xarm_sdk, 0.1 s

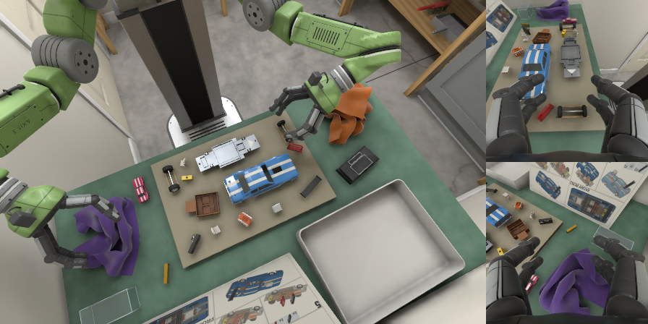R 559 -319 148, 60 43 -67, 58 -81 0, 83, tips 18 -49 147, 18 50 147, -18 50 147, -18 -50 147. L 463 172 102, 1 -82 -58, -100 4 -7, 71, tips 18 45 147, 18 -43 147, -18 -43 147, -18 43 147. Base. Camera 709 -37 643, -33 11 -94, 40 91 -3
right.set_servo_cartesian([559.1, -318.7, 147.8, 179.8, -47.9, 35.7])
right.set_gripper_position(560)
right.move_thumb(18.4, -49.3, 147.0)
right.move_index(18.4, 49.7, 146.8)
right.move_middle(-18.4, 49.7, 146.8)
right.move_ring(-18.4, -49.6, 146.8)
left.set_servo_cartesian([462.7, 172.0, 102.5, -172.8, -54.5, -98.1])
left.set_gripper_position(481)
left.move_thumb(18.4, 44.6, 146.9)
left.move_index(18.4, -42.8, 146.7)
left.move_middle(-18.4, -42.8, 146.7)
left.move_ring(-18.4, 42.8, 146.7)
base.move(0.0, 0.0, 0.0)

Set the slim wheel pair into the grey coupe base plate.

right.set_servo_cartesian([558.9, -318.7, 147.9, 179.8, -47.9, 35.7])
right.set_gripper_position(563)
right.move_thumb(18.4, -49.5, 147.0)
right.move_index(18.4, 49.6, 146.7)
right.move_middle(-18.4, 49.6, 146.7)
right.move_ring(-18.4, -49.6, 146.7)
left.set_servo_cartesian([456.5, 187.3, 94.8, -179.6, -54.8, -93.3])
left.set_gripper_position(462)
left.move_thumb(18.4, 42.7, 146.9)
left.move_index(18.4, -42.4, 146.6)
left.move_middle(-18.4, -42.4, 146.6)
left.move_ring(-18.4, 42.4, 146.6)
base.move(0.0, -0.1, 0.0)
